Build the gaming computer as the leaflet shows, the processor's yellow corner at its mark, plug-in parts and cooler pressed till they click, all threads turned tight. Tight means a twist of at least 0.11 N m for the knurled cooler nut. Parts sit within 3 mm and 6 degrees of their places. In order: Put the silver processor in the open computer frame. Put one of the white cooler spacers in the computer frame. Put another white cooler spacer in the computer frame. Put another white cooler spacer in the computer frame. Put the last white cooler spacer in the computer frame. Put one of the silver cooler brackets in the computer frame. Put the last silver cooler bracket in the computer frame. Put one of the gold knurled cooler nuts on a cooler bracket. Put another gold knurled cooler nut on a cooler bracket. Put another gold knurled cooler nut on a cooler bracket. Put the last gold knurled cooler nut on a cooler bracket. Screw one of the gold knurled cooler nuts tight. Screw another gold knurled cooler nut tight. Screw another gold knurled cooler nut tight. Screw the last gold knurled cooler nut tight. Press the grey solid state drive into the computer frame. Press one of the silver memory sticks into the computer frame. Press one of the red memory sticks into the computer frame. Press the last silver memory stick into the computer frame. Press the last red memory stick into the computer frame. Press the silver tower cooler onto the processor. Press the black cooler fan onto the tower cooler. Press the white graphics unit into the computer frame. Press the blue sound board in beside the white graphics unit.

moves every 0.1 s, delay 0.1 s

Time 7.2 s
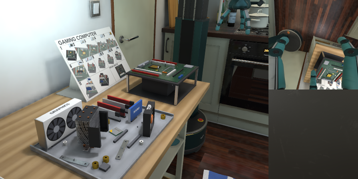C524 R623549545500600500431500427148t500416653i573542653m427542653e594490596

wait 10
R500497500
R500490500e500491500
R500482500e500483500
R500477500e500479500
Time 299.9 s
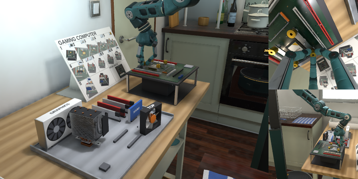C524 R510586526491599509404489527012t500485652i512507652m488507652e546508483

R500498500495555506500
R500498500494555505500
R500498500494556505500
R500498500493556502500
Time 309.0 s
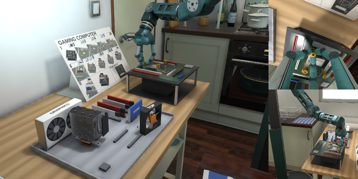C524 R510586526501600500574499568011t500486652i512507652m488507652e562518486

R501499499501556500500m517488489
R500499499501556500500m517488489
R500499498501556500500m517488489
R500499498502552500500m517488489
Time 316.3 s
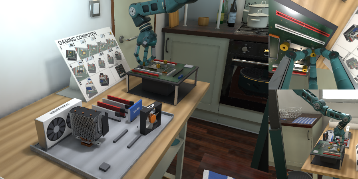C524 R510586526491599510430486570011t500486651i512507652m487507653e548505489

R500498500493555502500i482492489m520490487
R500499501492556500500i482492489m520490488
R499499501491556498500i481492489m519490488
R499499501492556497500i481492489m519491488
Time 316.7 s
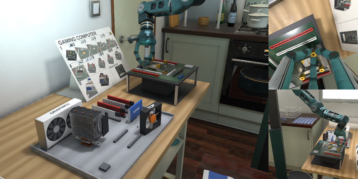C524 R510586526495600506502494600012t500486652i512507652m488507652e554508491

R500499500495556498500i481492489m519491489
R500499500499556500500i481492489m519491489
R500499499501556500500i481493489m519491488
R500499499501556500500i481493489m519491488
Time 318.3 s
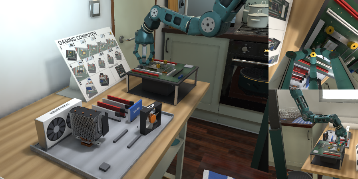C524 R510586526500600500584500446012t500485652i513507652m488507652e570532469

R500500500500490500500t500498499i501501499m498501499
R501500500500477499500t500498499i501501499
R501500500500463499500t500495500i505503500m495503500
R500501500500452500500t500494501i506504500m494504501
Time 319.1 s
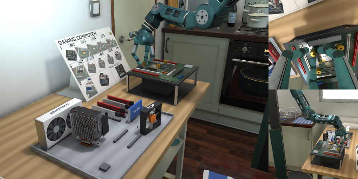C524 R510586526500600501594499533030t500477653i521512652m480511653e567525479

R500499501500444500500
R500499500503444502500m499501500
R500499499506444504500
R501499498508445503500
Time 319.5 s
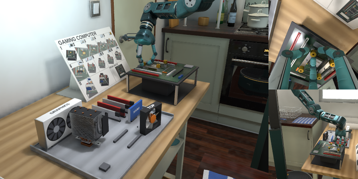C524 R510586526499600502541498591031t500477653i521512652m480512653e558511491

R501498498509444502500
R500499498508444499500
R499499499507445497500
R499499500506445495500
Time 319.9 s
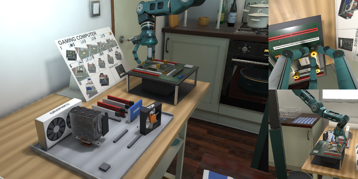C524 R510586526490599509463488592031t500477653i521512652m479512652e552507490

R501500501506445494500
R503500504505445493500
R505500509504445492500
R506500514502445492500
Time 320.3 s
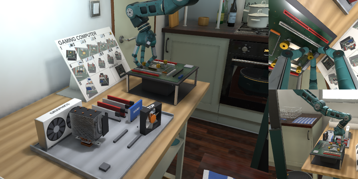C524 R508586522490599507407488536032t500477652i521512652m478513653e546507485

R503501510498444492500t500499500
R499502504498443493500
R496501498499443495500
R497501495500443497500
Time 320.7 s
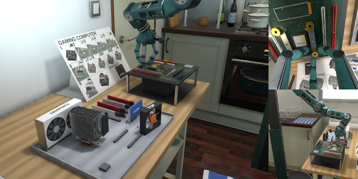C524 R511586527497600500409498459032t500476652i521512652m479512653e546511480

R499500496501443500500
R501500499501444501500
R502500502500444501500
R502501502500444500500
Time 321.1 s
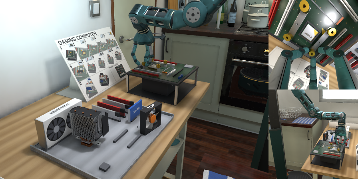C524 R509586525500600499468500405032t500476652i521512652m479512653e557525470

R500501501501447501500
R499500500501466501500
R500499500501487501500
hold
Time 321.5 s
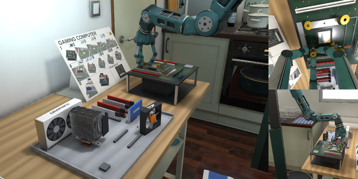C524 R510586526500600500535500406032t500476652i521512652m479512653e566531467

hold
Rt500502500i498499500m503499500
Rt500504500i496498500m504497500
Rt500504500
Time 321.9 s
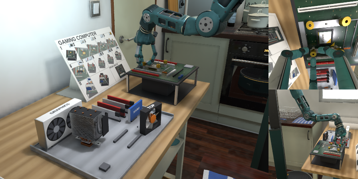C524 R510586526500600500537501407031t500477652i521512652m479512652e567531466

Rt500504500i496498500m505497500
Rt500504500i496498500m505497500
R500500500499501500500t500504500i496498500m505497500
R500500500500503500500t500504500i496497500m505497500
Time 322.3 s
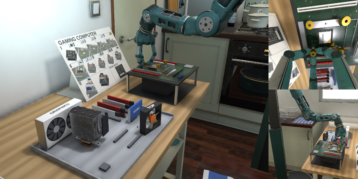C524 R510586526500600500537501407020t500482652i516509652m485509653e567531466

R500500500500507500500t500499500i496497500m505497500
R501501499500522499500t500499500i498499500m501500499
R501501499499540499500t500506497i493496496m508495495
R500500500500551500500t500514494i487493492m515491491
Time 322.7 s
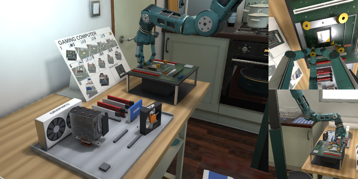C524 R510586526500600500523500403015t500482653i513508653m487507654e565530467

R499500501500555500500t500518491i483490489m519489488
R499499501500556500500m519489488
R500499501500556500500t500516492i485491490m518489488
R500499500501556501500i485491490m518489488
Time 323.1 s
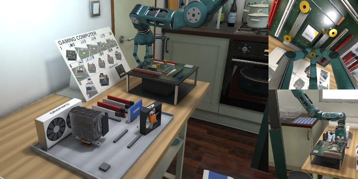C524 R510586526499600499449499414011t500484652i511506651m489507652e554522472

R501498500502556502500i485491490m518488488
R502498500502556505500
R502498500503556508500i486491491m518488488
R502498499501556509500i485490491m518488488
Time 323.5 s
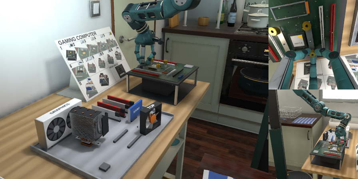C524 R509586526496600504403497477011t500484652i511506651m489507652e545509481

R502498496498556509500i482489489m515489490
R501499494496556508500i480487488m511491492
R499499492494555507500i477487486m512493491
R496499490493556507500
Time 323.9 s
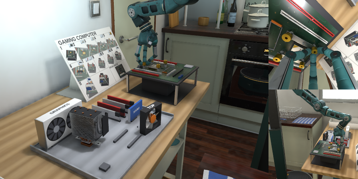C524 R511586528491599512417486554009t500487651i518510654m497502648e547505487

R495499492492556506500t500510495m513493491
R493499494491555504500
R492500496491555502500
R491500498492556500500
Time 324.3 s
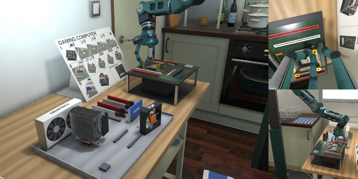C524 R512586527495600508483491598008t500489651i517510654m496503649e553507491

R491500499493556499500
R491500501496556500500
R491500502499556501500i476488486
R492500503501556502500i476488487m512494492
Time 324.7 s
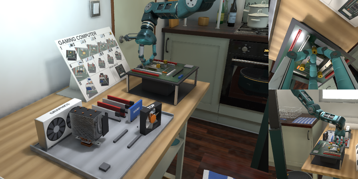C524 R512586525502600500558499581008t500488651i517510654m496503649e560515489

R493500505502557502500i476488486m512494491
R495500506502557502500i476488487m513493491
R496500507502557502500i476489487m513493491
R497500507502557501500i476489487m513494491
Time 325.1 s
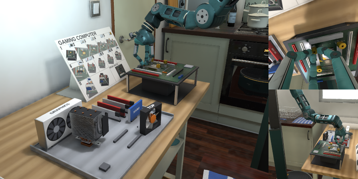C524 R511586524502600498599498514008t500488651i517510654m496502648e568527477

R499500508503553501500i476489487
R500500508503534502500i476489487m512494492
Ri475489486m512494492
Ri474488486m513493491
